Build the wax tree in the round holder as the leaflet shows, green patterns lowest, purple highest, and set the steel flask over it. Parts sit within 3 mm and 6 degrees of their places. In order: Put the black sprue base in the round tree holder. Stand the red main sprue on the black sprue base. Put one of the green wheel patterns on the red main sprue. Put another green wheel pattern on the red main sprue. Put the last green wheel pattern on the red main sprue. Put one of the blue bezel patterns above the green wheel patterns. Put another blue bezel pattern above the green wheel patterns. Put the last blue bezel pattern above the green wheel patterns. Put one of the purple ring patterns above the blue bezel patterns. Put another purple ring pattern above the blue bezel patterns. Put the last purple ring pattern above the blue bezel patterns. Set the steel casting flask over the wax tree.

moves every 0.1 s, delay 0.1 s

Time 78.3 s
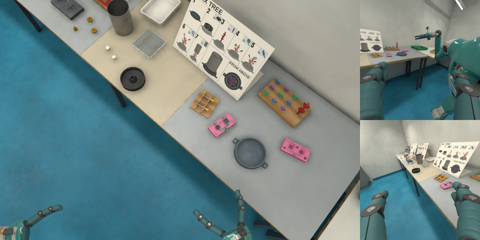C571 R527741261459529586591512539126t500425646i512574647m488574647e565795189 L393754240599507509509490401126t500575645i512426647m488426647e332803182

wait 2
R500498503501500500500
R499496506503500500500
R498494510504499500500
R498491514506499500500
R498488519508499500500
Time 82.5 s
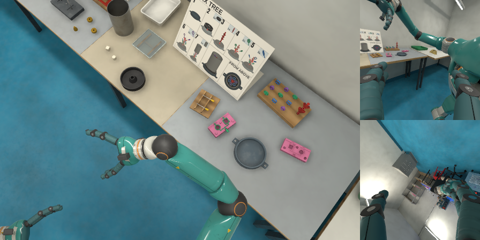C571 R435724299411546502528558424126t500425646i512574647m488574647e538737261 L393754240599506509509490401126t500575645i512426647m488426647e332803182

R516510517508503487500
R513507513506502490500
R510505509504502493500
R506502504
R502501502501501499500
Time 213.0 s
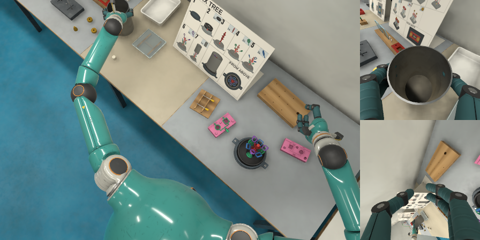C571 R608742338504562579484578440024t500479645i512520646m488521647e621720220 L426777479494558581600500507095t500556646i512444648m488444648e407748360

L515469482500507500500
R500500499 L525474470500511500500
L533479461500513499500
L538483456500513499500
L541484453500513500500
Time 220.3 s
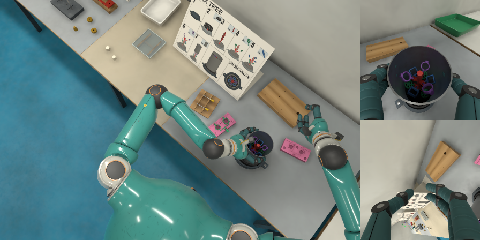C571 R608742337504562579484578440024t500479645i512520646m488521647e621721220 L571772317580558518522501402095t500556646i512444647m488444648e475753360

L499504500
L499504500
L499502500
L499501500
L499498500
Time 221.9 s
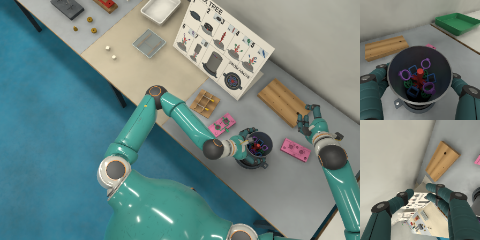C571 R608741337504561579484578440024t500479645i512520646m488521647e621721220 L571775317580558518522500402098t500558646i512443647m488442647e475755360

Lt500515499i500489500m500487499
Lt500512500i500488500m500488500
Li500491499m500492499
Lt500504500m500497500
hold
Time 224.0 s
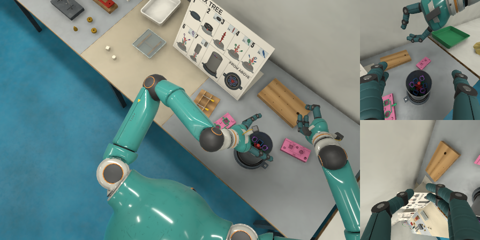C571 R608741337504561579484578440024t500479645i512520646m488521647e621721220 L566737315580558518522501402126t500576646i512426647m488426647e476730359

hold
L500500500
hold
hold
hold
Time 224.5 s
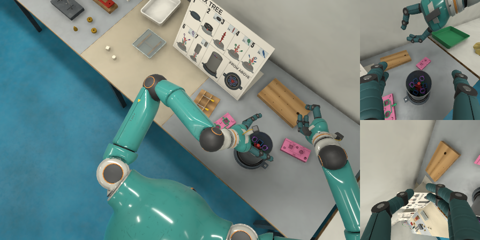C571 R608741337504561579484578440024t500479645i512520646m488521647e621721220 L566737315580558518522501402126t500576646i512426647m488426647e476730358

hold
hold
hold
hold
hold
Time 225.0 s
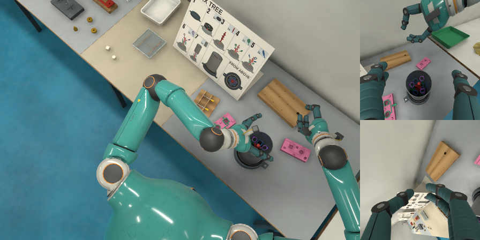C571 R608741337504561579484578440024t500479645i512520646m488521647e621721220 L566737315580558518522501402126t500576646i512426647m488426647e476730358

done
